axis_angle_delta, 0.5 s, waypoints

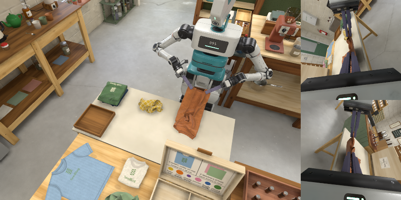R 362 -53 956, 44 78 -45, 70 2 71, 5. L 360 70 955, 48 -75 -45, -71 -2 -71, 5. Base. Camera 1424 68 2018, -59 -26 -76, -40 91 0

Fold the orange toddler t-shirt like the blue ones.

right position: 0.8 -0.1 0.8; rotation: -0.05 1.00 -0.01 8.5; gripper: 0.5
left position: 0.7 -0.1 0.8; rotation: -0.03 1.00 -0.05 8.7; gripper: 0.5
base: 0.0 0.0 0.0
